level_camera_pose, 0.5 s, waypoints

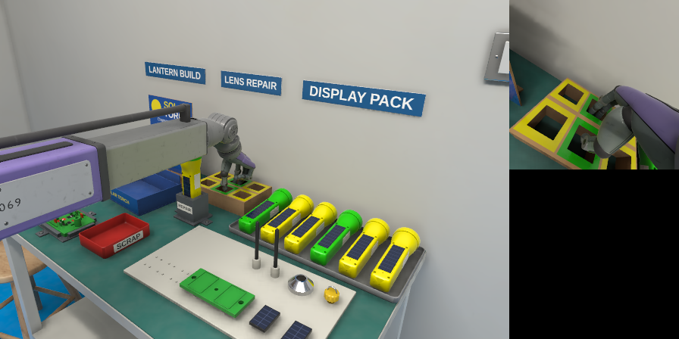R -60 442 981, -18 98 5, 60 7 80, 38, tips 15 21 122, 24 74 123, 6 74 123, -9 31 78, -18 32 70. Base. Camera 490, 1 37 93, 100 -2 0
R485611495482598505560507580038t500500500i500500500m500500500r500500500l500500500 B500500500

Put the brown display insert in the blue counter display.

R485613495482598505560507580026t500506500i500492500m500494500l501500500
